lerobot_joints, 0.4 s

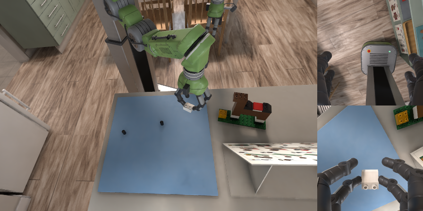R joints 29 -17 72 64 105 165 85, 423 -392 1033, 0 0 -100, 99 -16 0, 40, tips 18 -28 146, 18 28 146, -18 20 146, -18 -22 146. L joints -15 -47 80 77 124 143 -131, 370 118 987, 0 0 -100, 0 -100 0, 126, tips 18 74 147, 18 -74 147, -18 -74 147, -18 74 147. Torso joints 815. Base. Camera 526 -744 1565, -33 46 -83, 90 42 -13
{"right_j1.pos": 29.5, "right_j2.pos": -17.5, "right_j3.pos": 71.9, "right_j4.pos": 63.6, "right_j5.pos": 104.9, "right_j6.pos": 164.6, "right_j7.pos": 85.0, "right_grip.pos": 32, "right_thumb_x.pos": 18.5, "right_thumb_y.pos": -28.0, "right_thumb_z.pos": 146.5, "right_index_x.pos": 18.4, "right_index_y.pos": 28.0, "right_index_z.pos": 146.2, "right_middle_x.pos": -18.4, "right_middle_y.pos": 20.4, "right_middle_z.pos": 146.0, "right_ring_x.pos": -18.4, "right_ring_y.pos": -21.9, "right_ring_z.pos": 146.3, "left_j1.pos": -15.3, "left_j2.pos": -46.5, "left_j3.pos": 80.1, "left_j4.pos": 77.0, "left_j5.pos": 123.5, "left_j6.pos": 143.3, "left_j7.pos": -131.1, "left_grip.pos": 100, "left_thumb_x.pos": 18.4, "left_thumb_y.pos": 74.0, "left_thumb_z.pos": 146.6, "left_index_x.pos": 18.4, "left_index_y.pos": -74.1, "left_index_z.pos": 146.5, "left_middle_x.pos": -18.4, "left_middle_y.pos": -74.1, "left_middle_z.pos": 146.5, "left_ring_x.pos": -18.4, "left_ring_y.pos": 74.1, "left_ring_z.pos": 146.5, "t1.pos": 815.5, "forward.pos": 0.0, "left.pos": 0.0, "turn_left.pos": 0.0}

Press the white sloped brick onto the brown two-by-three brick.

{"right_j1.pos": 26.9, "right_j2.pos": -13.1, "right_j3.pos": 76.5, "right_j4.pos": 54.7, "right_j5.pos": 107.0, "right_j6.pos": 162.6, "right_j7.pos": 72.3, "right_grip.pos": 32, "right_thumb_x.pos": 18.5, "right_thumb_y.pos": -28.0, "right_thumb_z.pos": 146.5, "right_index_x.pos": 18.4, "right_index_y.pos": 27.3, "right_index_z.pos": 146.1, "right_middle_x.pos": -18.4, "right_middle_y.pos": 4.4, "right_middle_z.pos": 140.6, "right_ring_x.pos": -18.4, "right_ring_y.pos": -5.6, "right_ring_z.pos": 140.8, "left_j1.pos": -15.3, "left_j2.pos": -46.6, "left_j3.pos": 80.1, "left_j4.pos": 77.0, "left_j5.pos": 123.5, "left_j6.pos": 143.3, "left_j7.pos": -131.1, "left_grip.pos": 100, "left_thumb_x.pos": 18.4, "left_thumb_y.pos": 74.0, "left_thumb_z.pos": 146.6, "left_index_x.pos": 18.4, "left_index_y.pos": -74.1, "left_index_z.pos": 146.5, "left_middle_x.pos": -18.4, "left_middle_y.pos": -74.1, "left_middle_z.pos": 146.5, "left_ring_x.pos": -18.4, "left_ring_y.pos": 74.1, "left_ring_z.pos": 146.5, "t1.pos": 815.5, "forward.pos": -0.1, "left.pos": 0.0, "turn_left.pos": 0.0}
